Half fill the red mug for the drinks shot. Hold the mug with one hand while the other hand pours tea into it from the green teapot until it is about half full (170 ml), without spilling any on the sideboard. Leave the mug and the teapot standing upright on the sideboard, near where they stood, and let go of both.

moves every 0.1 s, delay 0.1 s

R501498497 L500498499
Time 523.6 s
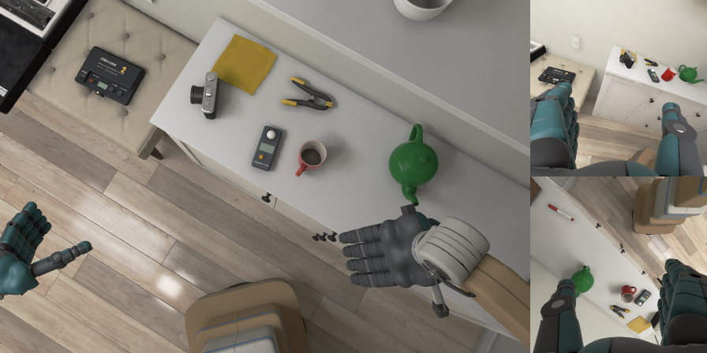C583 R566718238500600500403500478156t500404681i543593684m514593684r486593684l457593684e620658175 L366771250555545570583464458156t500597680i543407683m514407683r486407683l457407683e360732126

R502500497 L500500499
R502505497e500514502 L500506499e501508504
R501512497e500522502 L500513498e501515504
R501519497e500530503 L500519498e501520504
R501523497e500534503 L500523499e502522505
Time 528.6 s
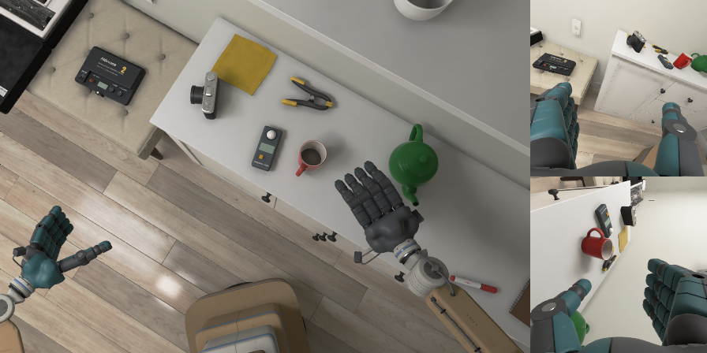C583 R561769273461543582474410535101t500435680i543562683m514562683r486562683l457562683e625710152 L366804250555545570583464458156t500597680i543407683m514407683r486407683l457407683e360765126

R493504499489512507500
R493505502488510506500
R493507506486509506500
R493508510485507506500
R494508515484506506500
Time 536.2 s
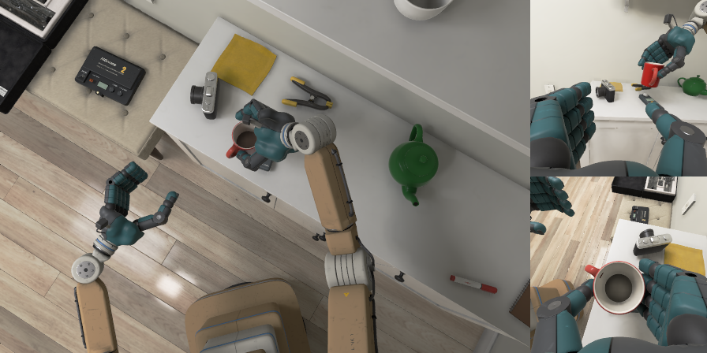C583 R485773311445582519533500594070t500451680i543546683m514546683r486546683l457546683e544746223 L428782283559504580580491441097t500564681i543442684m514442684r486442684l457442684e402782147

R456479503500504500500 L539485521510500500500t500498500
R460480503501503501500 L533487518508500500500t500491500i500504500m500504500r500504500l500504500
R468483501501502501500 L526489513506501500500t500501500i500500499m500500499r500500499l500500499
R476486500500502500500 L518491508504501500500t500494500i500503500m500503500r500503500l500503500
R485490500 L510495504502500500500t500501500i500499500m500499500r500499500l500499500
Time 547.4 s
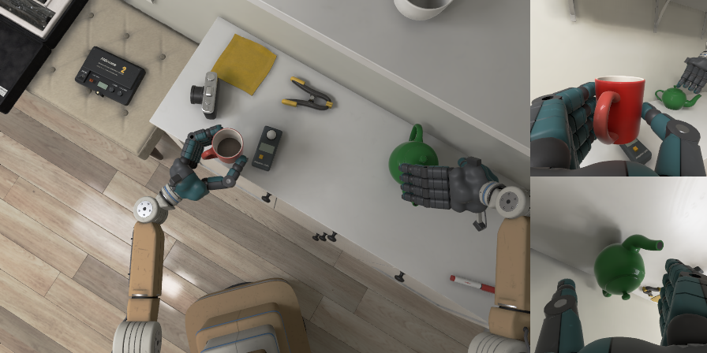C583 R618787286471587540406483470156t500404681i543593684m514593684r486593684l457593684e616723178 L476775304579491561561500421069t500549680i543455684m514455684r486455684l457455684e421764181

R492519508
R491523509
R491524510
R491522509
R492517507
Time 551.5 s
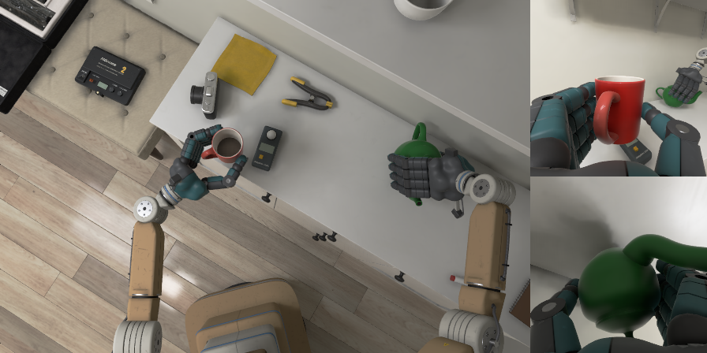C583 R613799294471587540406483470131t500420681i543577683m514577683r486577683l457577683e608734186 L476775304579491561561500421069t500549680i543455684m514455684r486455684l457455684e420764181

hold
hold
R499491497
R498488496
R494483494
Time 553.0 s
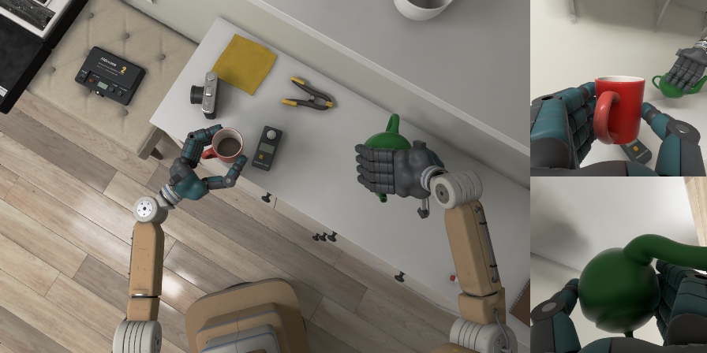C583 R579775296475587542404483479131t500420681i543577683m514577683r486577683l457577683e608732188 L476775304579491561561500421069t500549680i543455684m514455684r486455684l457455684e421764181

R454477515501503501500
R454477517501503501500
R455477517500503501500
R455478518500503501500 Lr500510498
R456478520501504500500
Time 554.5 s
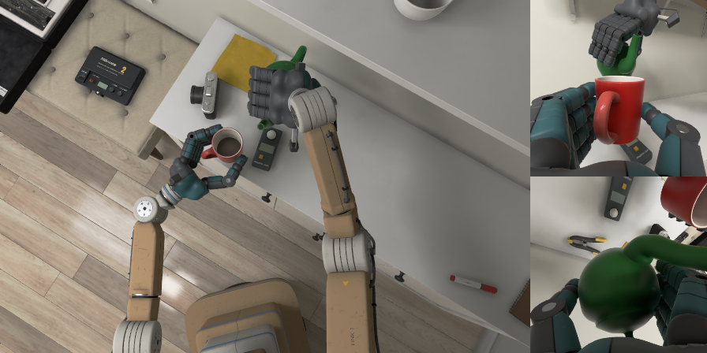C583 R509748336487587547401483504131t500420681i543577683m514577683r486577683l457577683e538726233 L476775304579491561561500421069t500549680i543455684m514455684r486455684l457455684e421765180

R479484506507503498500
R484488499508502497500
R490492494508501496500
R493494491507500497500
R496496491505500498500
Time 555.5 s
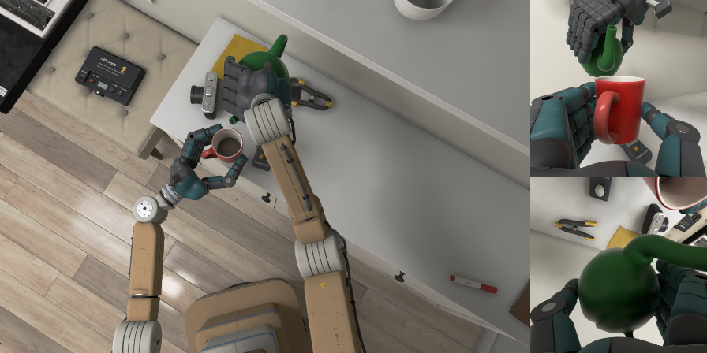C583 R499744337496580560401491506131t500420681i543577683m514577683r486577683l457577683e530733230 L476775304579491561561500421069t500549680i543455684m514455684r486455684l457455684e421765180

R499495497501500499500 L500496496
R499496495502500499500
R498497493503500498500
R497497491505500497500
R496497491507500496500
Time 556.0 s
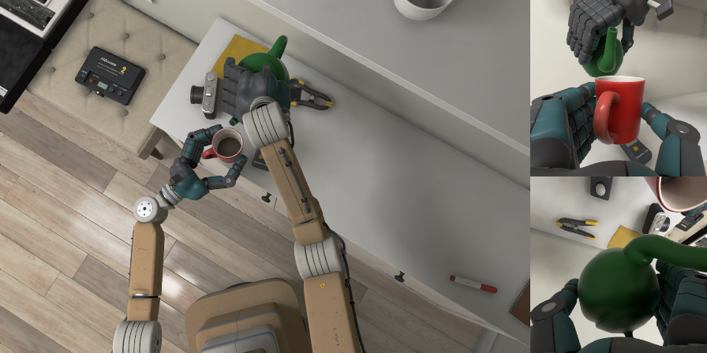C583 R499744336498578563400493506131t500420681i543576684m514576684r486576684l457576684e529737228 L476775304579491561561500421069t500549680i543455684m514455684r486455684l457455684e421765180

R497495492508501495500
R497494493509500495500
R497493494509500494500
R497493494509500494500
R497491495509500495500
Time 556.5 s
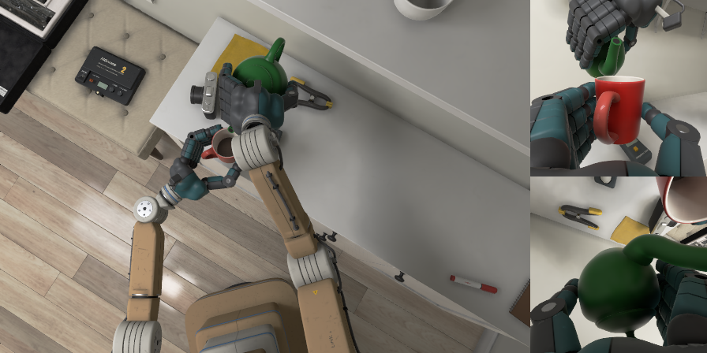C583 R498744334506566575400502506131t500420681i543576684m514576684r486576684l457576684e525747222 L476775304579491561561500421069t500549680i543455684m514455684r486455684l457455684e421765180

R498491494509500495500
R497490494509500495500
R498491495509500495500
R498491495507500496500
R498492495505501496500
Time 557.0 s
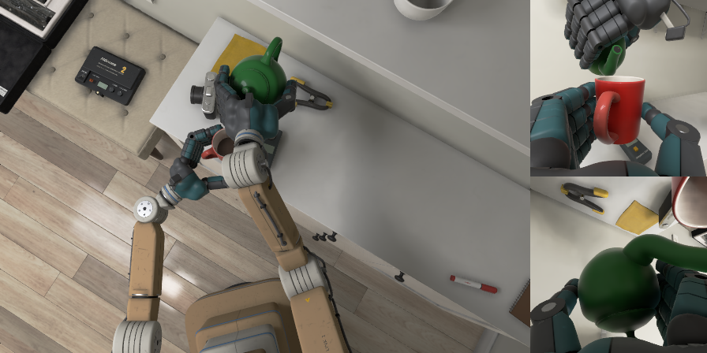C583 R497741333511552584401511506131t500420681i543576684m514576684r486576684l457576684e521754215 L476775304579491561561500421069t500549680i543455684m514455684r486455684l457455684e421765180

R498492496504500498500
R498495497502500499500
hold
hold
hold
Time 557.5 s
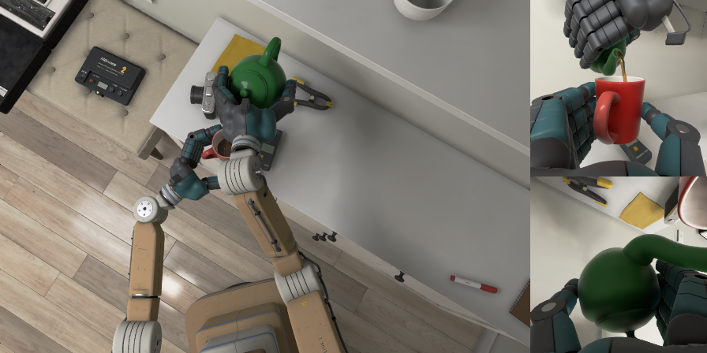C583 R496740332513548586401514507131t500420681i543576684m514576684r486576684l457576684e519755214 L476775304579491561561500421069t500549680i543455684m514455684r486455684l457455684e421765180

hold
hold
R499494497
hold
hold
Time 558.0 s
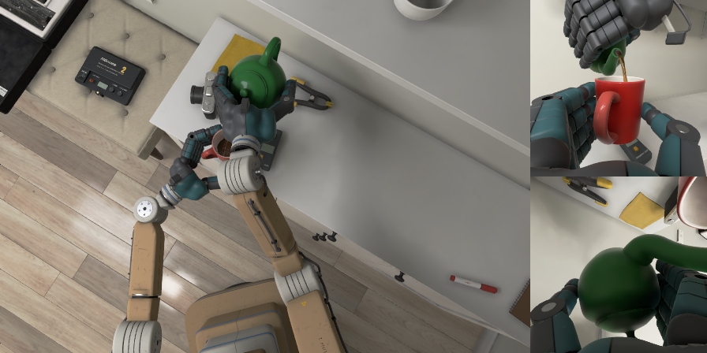C583 R496740332513548586401514507131t500420681i543576684m514576684r486576684l457576684e519755214 L476775304579491561561500421069t500549680i543455684m514455684r486455684l457455684e421765180

hold
hold
hold
hold
hold
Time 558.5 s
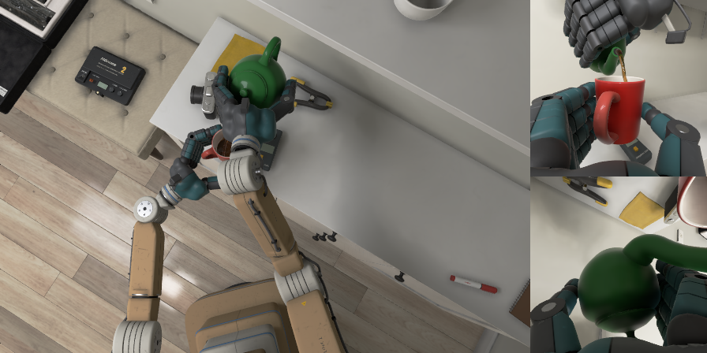C583 R496740332513548586401514507131t500420681i543576684m514576684r486576684l457576684e519755214 L476775304579491561561500421069t500549680i543455684m514455684r486455684l457455684e421765180

hold
hold
hold
hold
hold
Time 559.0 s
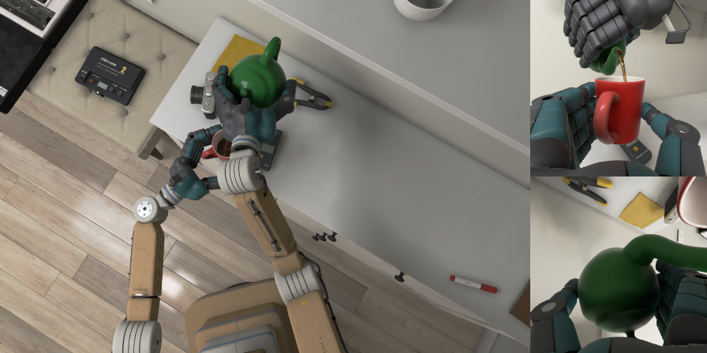C583 R496740332513548586401514507131t500420681i543576684m514576684r486576684l457576684e519755214 L476775304579491561561500421069t500549680i543455684m514455684r486455684l457455684e421765180

hold
hold
hold
hold
hold
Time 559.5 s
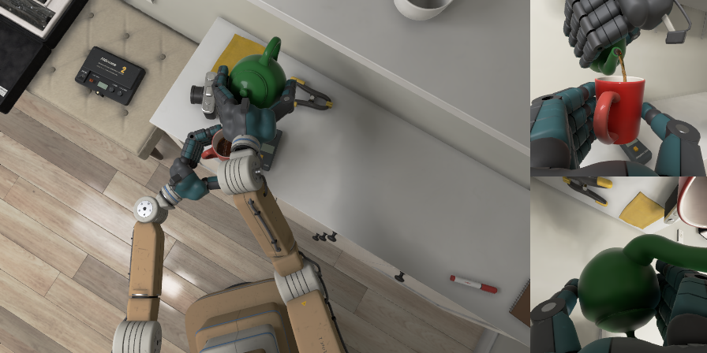C583 R496740332513548586401514507131t500420681i543576684m514576684r486576684l457576684e519755214 L476775304579491561561500421069t500549680i543455684m514455684r486455684l457455684e421765180

hold
hold
hold
hold
hold
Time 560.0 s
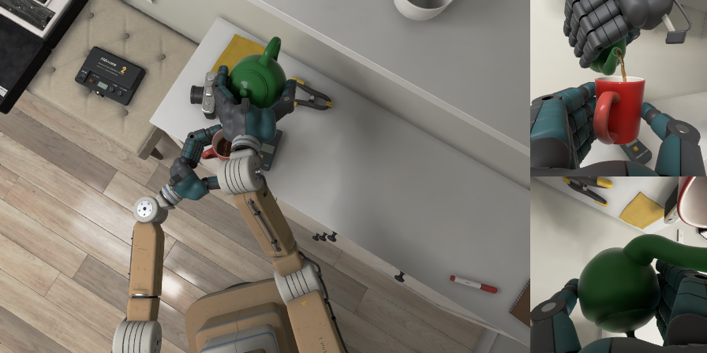C583 R496740332513548586401514507131t500420681i543576684m514576684r486576684l457576684e519755214 L476775304579491561561500421069t500549680i543455684m514455684r486455684l457455684e421765180

hold
hold
hold
hold
hold
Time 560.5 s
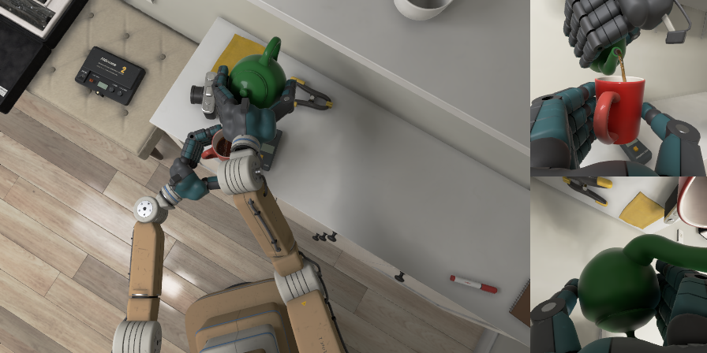C583 R496740332513548586401514507131t500420681i543576684m514576684r486576684l457576684e519755214 L476775304579491561561500421069t500549680i543455684m514455684r486455684l457455684e421765180

hold
hold
hold
hold
hold
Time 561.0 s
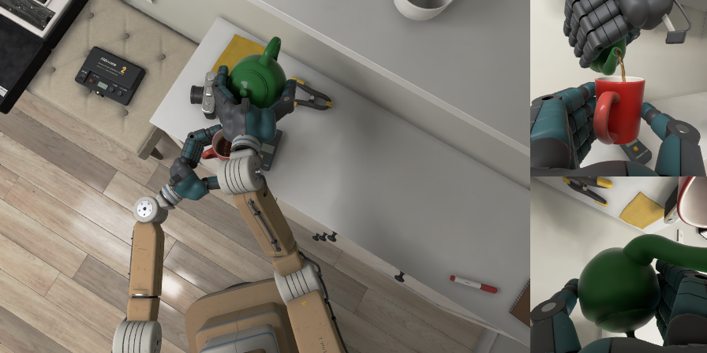C583 R496740332513548586401514507131t500420681i543576684m514576684r486576684l457576684e519755214 L476775304579491561561500421069t500549680i543455684m514455684r486455684l457455684e421765180

hold
hold
hold
hold
hold
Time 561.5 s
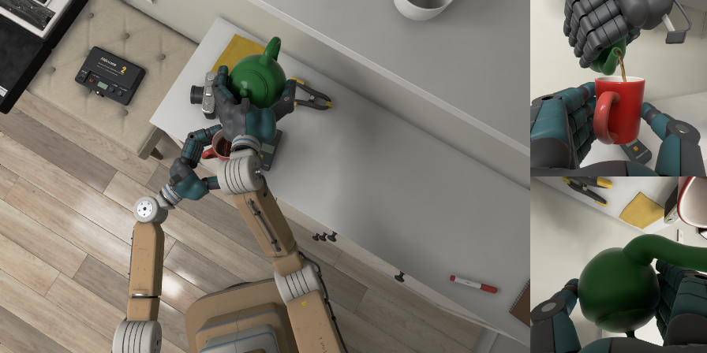C583 R496740332513548586401514507131t500420681i543576684m514576684r486576684l457576684e519755214 L476775304579491561561500421069t500549680i543455684m514455684r486455684l457455684e421765180

hold
hold
hold
hold
hold
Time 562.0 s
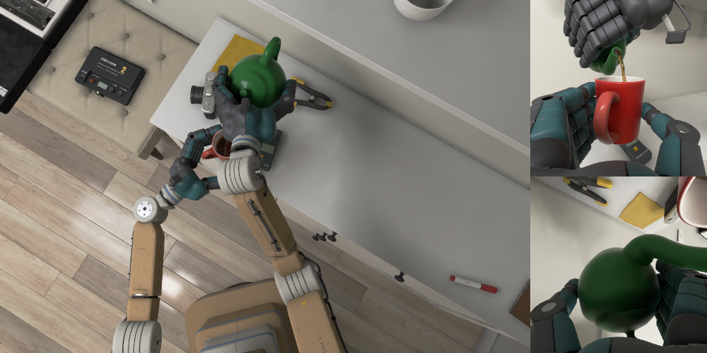C583 R496740332513548586401514507131t500420681i543576684m514576684r486576684l457576684e519755214 L476775304579491561561500421069t500549680i543455684m514455684r486455684l457455684e421765180

hold
hold
hold
hold
hold
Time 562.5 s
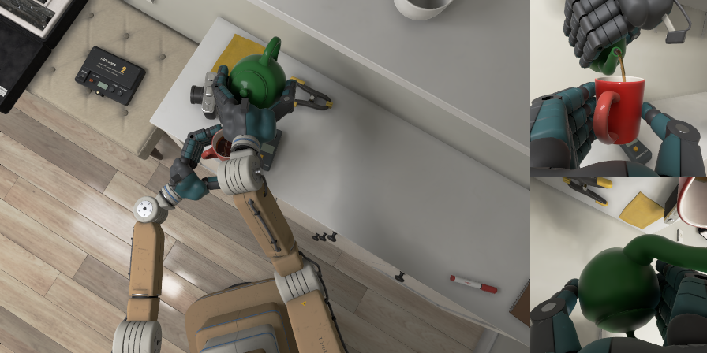C583 R496740332513548586401514507131t500420681i543576684m514576684r486576684l457576684e519755214 L476775304579491561561500421069t500549680i543455684m514455684r486455684l457455684e421765180

hold
hold
hold
R499496497500500501500
R499498498497500502500
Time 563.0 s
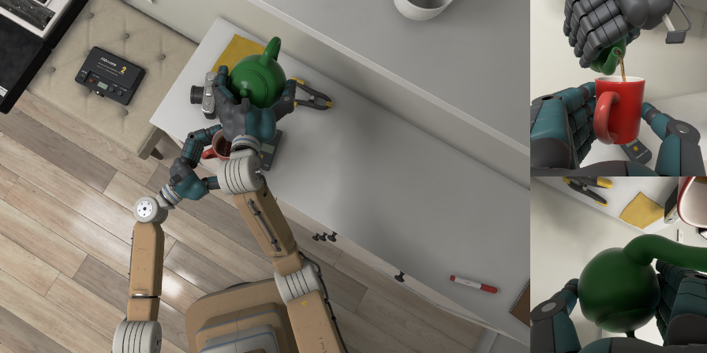C583 R496740332513549586401514507131t500420681i543576684m514576684r486576684l457576684e519755214 L476775304579491561561500421069t500549680i543455684m514455684r486455684l457455684e421765180

R500500500494500504500
R502501501490500506500
R503502502487500507500
R502501502486500508500
R502500501486499509500
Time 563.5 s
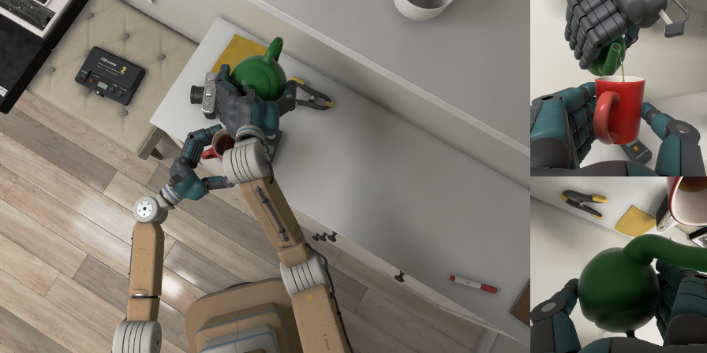C583 R497743334508564577400505506131t500420681i543576684m514576684r486576684l457576684e524746222 L476775304579491561561500421069t500549680i543455684m514455684r486455684l457455684e421765180

R502498500488499508500t500516502
R502497500490500506500
R500497499494500504500
R500496498497500502500
hold
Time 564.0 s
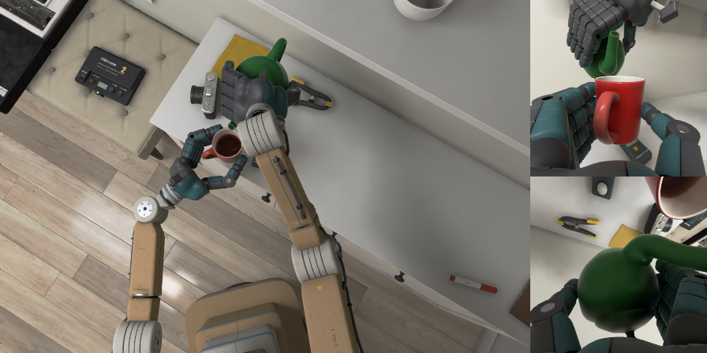C583 R498745335499577564400494506131t500419681i543576684m514576684r486576684l457576684e529737228 L476775304579491561561500421069t500549680i543455684m514455684r486455684l457455684e421765180

hold
hold
hold
hold
hold
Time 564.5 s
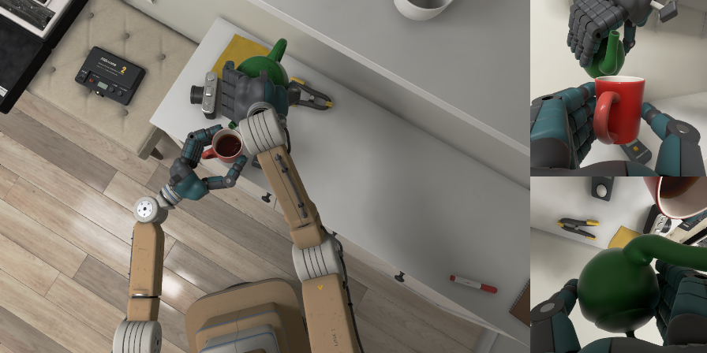C583 R498745335499577563400494506131t500419680i543576684m514576684r486576684l457576684e529737228 L476775304579491561561500421069t500549680i543455684m514455684r486455684l457455684e421765180

R500494499499500501500
R501493502497500502500
R504493505495500503500
R507493506494500504500
R512494504493499505500 L500496496
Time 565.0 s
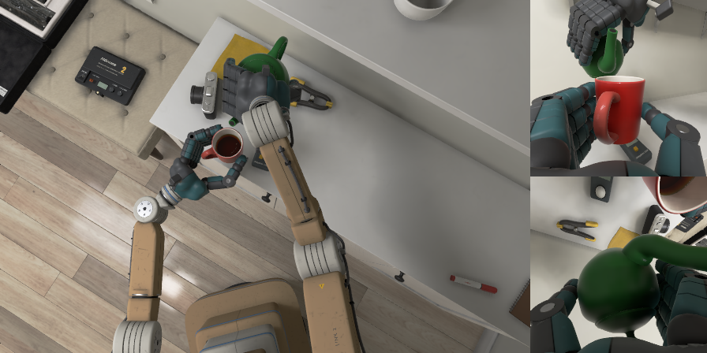C583 R500745338496581559401490507131t500419680i543576684m514576684r486576684l457575684e530730231 L476775304579491561561500421069t500549680i543455684m514455684r486455684l457455684e421765180

R517496499492498505500
R522501491493497504500
R526506484495495503500
R532511476497495502500
R536513471499495501500
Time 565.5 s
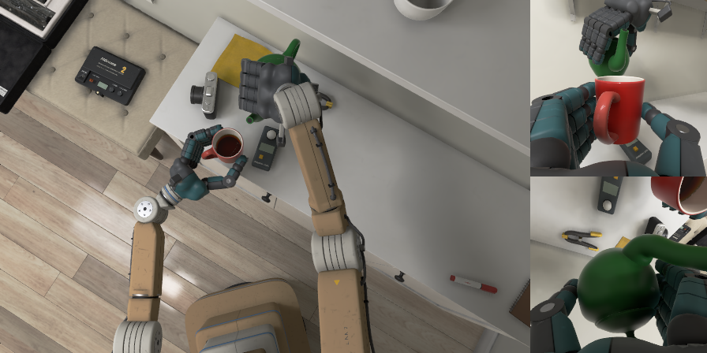C583 R511748335486587548401483502131t500419680i543575684m514575684r486575684l457575684e544731231 L476775304579491561561500421069t500549680i543455684m514455684r486455684l457455684e421765180

R538515469500494500500
R538514470500494500500
R539514471499495500500
R540514473499496500500
R541515473499496500500 L498496498
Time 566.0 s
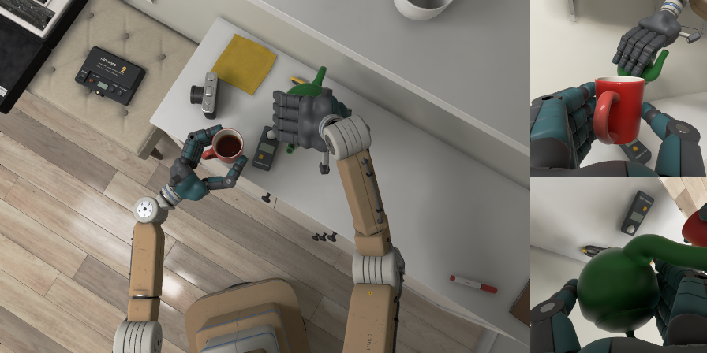C583 R532758319481587546402483492131t500419680i543575684m514575684r486575684l457575684e570742217 L476775304579491561561500421069t500549680i543455684m514455684r486455684l457455684e421765180

R542514474500496500500 L497496499500498500500
R543514475500496500500 L492496502500495500500
R543514476499496500500 L486496504500493500500
R543514477499496500500 L480495508500491500500
R543514478500496500500 L478495510500489500500
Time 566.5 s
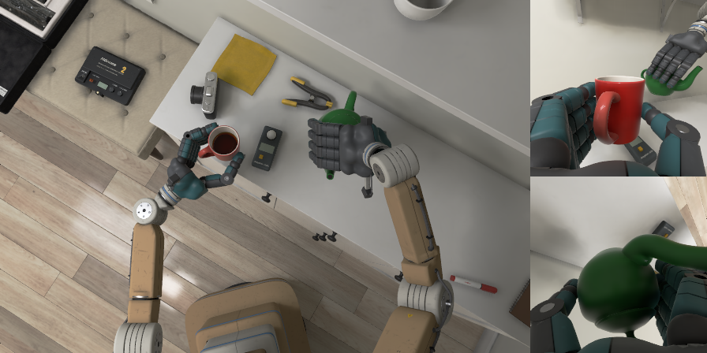C583 R556769306477587544403483484131t500419680i543575684m514575684r486575684l457575684e595741199 L471774306574491567567500426069t500549680i543455684m514455684r486455684l457455684e420766178

R544514478500497500500 L479494510500489500500
R544515479500497500500 L481495508500490500500
R545515482500497499500 L486495505500493500500
R545516484499497499500 L492497502500495500500
R544517485499497500500 L496497500
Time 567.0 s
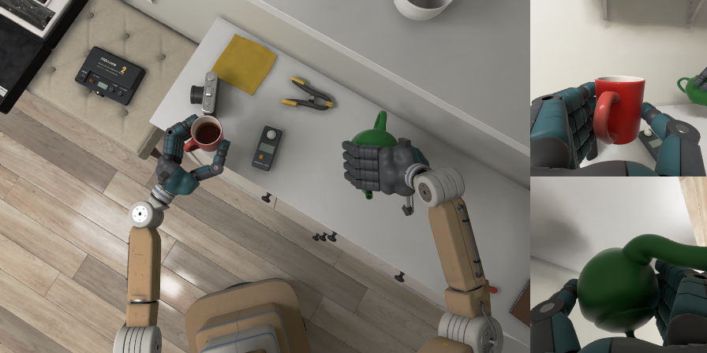C583 R580780295474587543404483477131t500419680i543575684m514575684r486575684l457575684e610732183 L462773312562491578579500438069t500549680i543455684m514455684r486455684l457455684e420768177

R543518487500497500500
R543520492500498499500
R540521496500498499500
R532522499
R526520502500499499500
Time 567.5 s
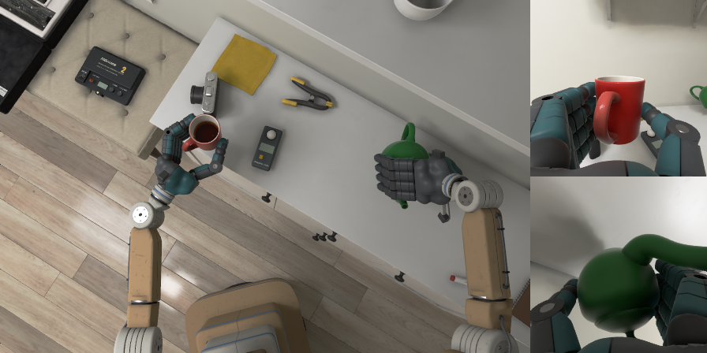C583 R604794291471587541406482471131t500418680i543575684m514575684r486575684l457575684e611733181 L461774313560491579580500440069t500549680i543455684m514455684r486455684l457455684e420768177

R518517503t500518503m500491501r500491501
R512514503500500499500
R505509501
R500503499
R499499498
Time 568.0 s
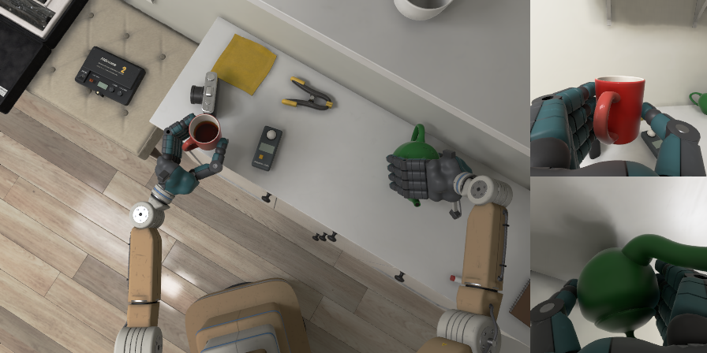C583 R612804294470587540406482470131t500418680i543575684m514575684r486575684l457575684e606737186 L461774313560491579580500440069t500549680i543455684m514455684r486455684l457455684e420768177

R499496498
hold
hold
R499498498t500509502i500496501m500496501r500496501l500496501 L499496498r500511497
Rt500501500i500501500m500501500r500501500l500501500
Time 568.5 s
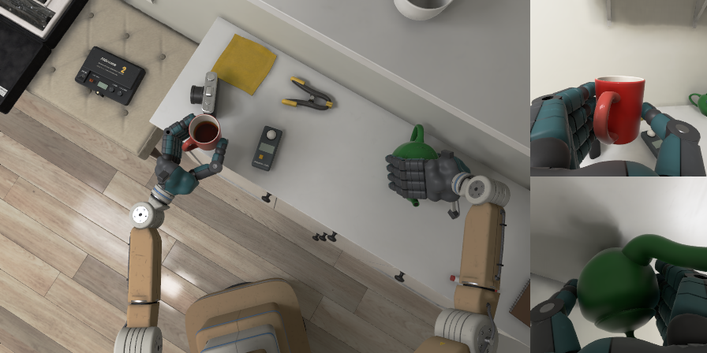C583 R612805294471587540406483470131t500418680i543575684m514575684r486575684l457575684e606737187 L461774313560491579580500440069t500549680i543455684m514455684r486455684l457455684e420768177

Rt500499500
R499498498t500499500i500501500m500501500r500501500l500501500
Rt500498500i500502500m500502500r500502500l500502500
Rt500498501i500503500m500503500r500503500l500503500
Rt500493501i500509500m500510500r500509500l500509500
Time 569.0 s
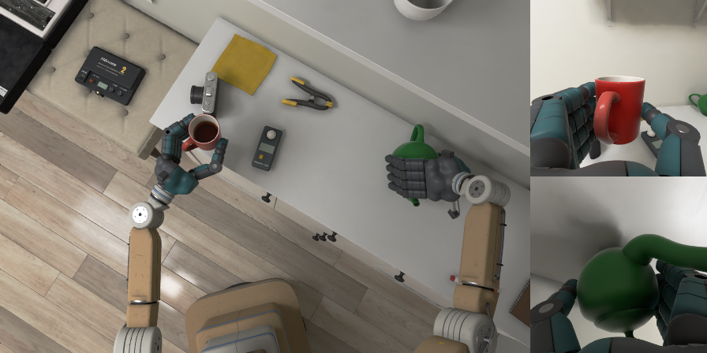C583 R612805294471587540406482470137t500415680i543578684m514578684r486578684l457578684e606737187 L461773313560491579580500440069t500550680i543455684m514455684r486455684l457455684e420768177

Rm500508500
Rt500494501
Rt500499500
R500496497t500496500i500506500m500506500r500506500l500506500
R501493496i500504500m500504500r500504500l500504500
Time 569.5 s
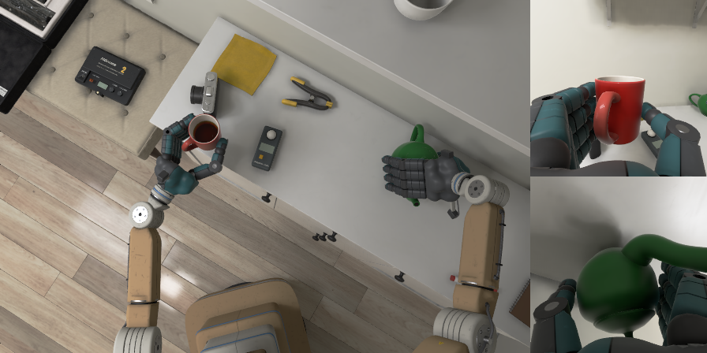C583 R612805294471587540406483470152t500408681i543586684m514586684r486586684l457586684e606737187 L461773313560491579580500440069t500550680i543455684m514455684r486455684l457455684e420768177

R502487493i500505500m500505500r500505500l500505500
R505481490t500497500i500503500m500503500r500503500l500503500
R506474488
R504468486500501501500t500499500
R497464485498503502500
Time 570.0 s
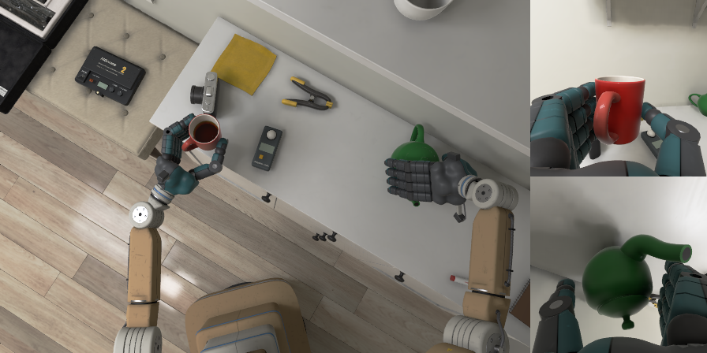C583 R614797290471587540406483471156t500403680i543593684m514593684r486593684l457593684e612730181 L461773313560491579580500439069t500550680i543455684m514455684r486455684l457455684e420768177

R489462486497506504500
R479460489496508506500
R470460491494510508500
R464460492493512509500t500506500i500495500m500495500r500495500l500495500
R462460493493513509500t500511500i500489500m500489500r500489500l500489500
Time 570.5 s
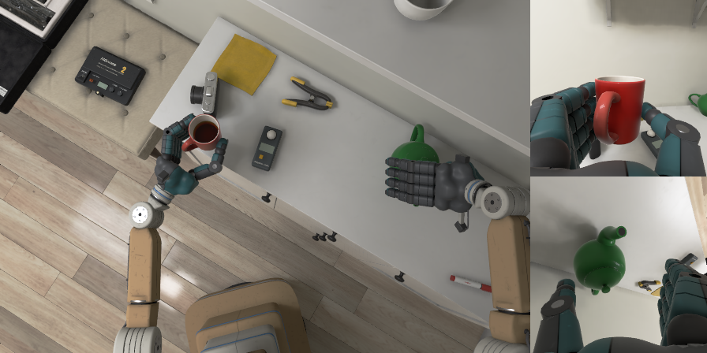C583 R603776285469587538405471487156t500404680i543593684m514593684r486593684l457593684e619716175 L461773313560491579580500439069t500550680i543455684m514455684r486455684l457455684e420767177

R462461493492514509500t500512500i500489500m500489500r500489500l500489500
R461462494492514510500t500510499i500489499m500489499r500489499l500489499
R460464495492513510500t500510499i500489499m500489499r500489499l500489499
R460466496492513509500t500510500i500489500m500489500r500489500l500489500
R460468497492514509500t500511499i500488500m500488500r500488500l500488500
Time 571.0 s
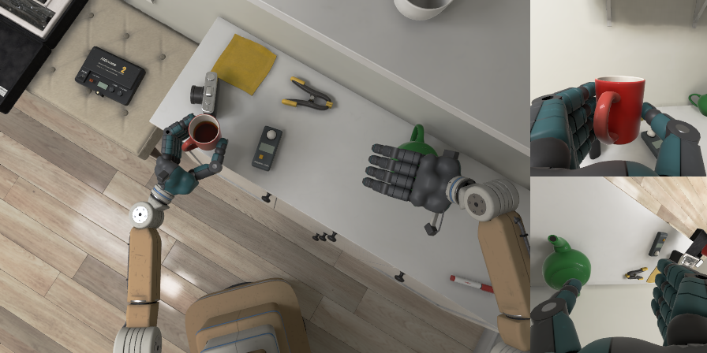C583 R581757283464587535412456519131t500419681i543575683m514575683r486575683l457575683e619708178 L461773313560491579580500440069t500550680i543455684m514455684r486455684l457455684e420767177

R460470497492514509500t500511499i500487500m500487500r500487500l500487500
R460473498492514509500t500511500i500488500m500488500r500488500l500488500
R460475499492514509500t500511500i500495500m500495500r500495500l500495500
R460477500492513509500t500510500i500495500m500495500r500495500l500495500
R460479501491513508500t500505500
